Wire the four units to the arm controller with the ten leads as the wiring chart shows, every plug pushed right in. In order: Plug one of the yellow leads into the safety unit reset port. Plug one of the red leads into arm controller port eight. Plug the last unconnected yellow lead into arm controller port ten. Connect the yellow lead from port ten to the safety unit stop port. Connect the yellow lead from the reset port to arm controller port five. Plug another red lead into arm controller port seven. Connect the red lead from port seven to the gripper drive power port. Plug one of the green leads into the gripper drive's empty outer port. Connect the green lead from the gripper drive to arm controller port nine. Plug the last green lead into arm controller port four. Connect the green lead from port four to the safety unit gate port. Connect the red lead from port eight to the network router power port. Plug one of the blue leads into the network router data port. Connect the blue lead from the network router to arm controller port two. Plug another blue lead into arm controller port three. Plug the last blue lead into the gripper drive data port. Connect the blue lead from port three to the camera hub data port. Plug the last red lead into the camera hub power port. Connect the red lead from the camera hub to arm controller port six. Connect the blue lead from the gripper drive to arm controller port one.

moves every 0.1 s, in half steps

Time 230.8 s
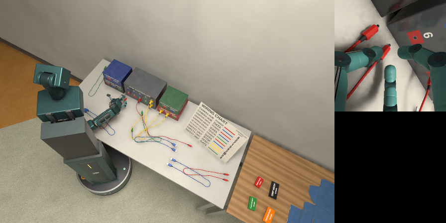C561 R436899493540556573589459483025t500479652i518511652m482511652e375866409

R512522520
R506522510
R504522508
R502514504
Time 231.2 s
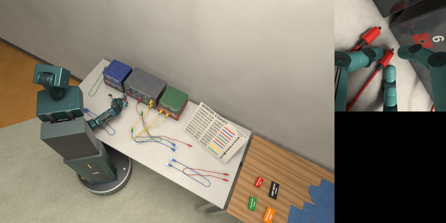C561 R437903496540556573589458483024t500480652i518511652m482510652e377866411

hold
Rt500499501
hold
Rt500501501i498499500m501499501
Rt500503501i496498500m503498501
R500506500t500504500
R500506500t500504500i496498500m504498500
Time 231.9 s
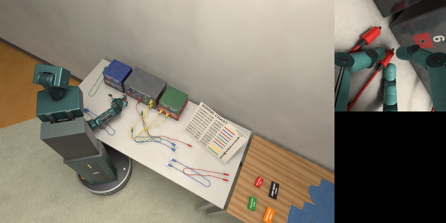C561 R437904496540556573589458483017t500484652i516509652m485509652e377866411

R500506500t500503500i496498500m503498500
R500508500t500502499i497498498m504498498
Rt500505497i493496496m508496496
R498508500t500508496i491495494m511494494
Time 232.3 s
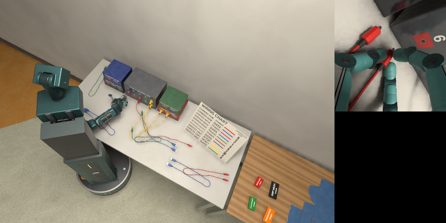C561 R437904496540555573589458483011t500485652i511506651m487507652e378866411

hold
hold
hold
R498494498
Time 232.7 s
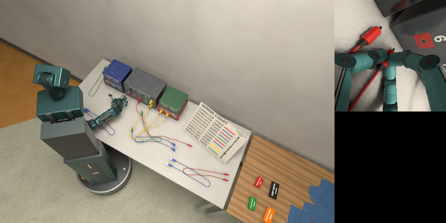C561 R437904496540555573589458483005t500486651i504502646m488507652e377866411

R496482496
R498474496t500506497i501501501m508495495
R498474494t500503499i505503504m505497498
R498474494i506503504m503498498
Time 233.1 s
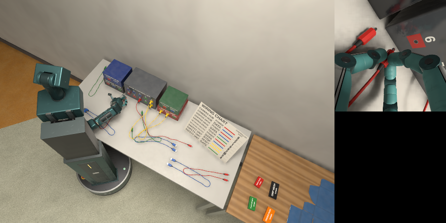C561 R437900495540556572589459483006t500486652i505503647m487507652e377866411

R498476496t500503499
R498486498
hold
hold
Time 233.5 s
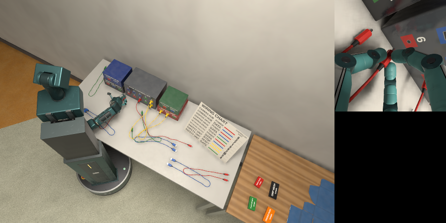C561 R436896495540556572589459483010t500485652i509505650m487508652e377866411

R510490494
R522482486t500503499m503498499
R534478481500498500500t500502499i501501500
R542480481498496502500
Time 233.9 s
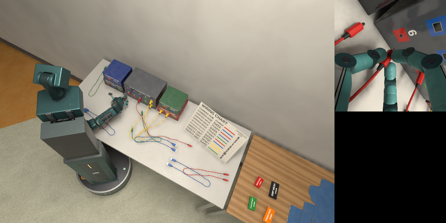C561 R441893492540556573589459483011t500485652i510506650m486508652e379866412

R548490485498496502500
R550502489
R540506493500498500500
R528506495
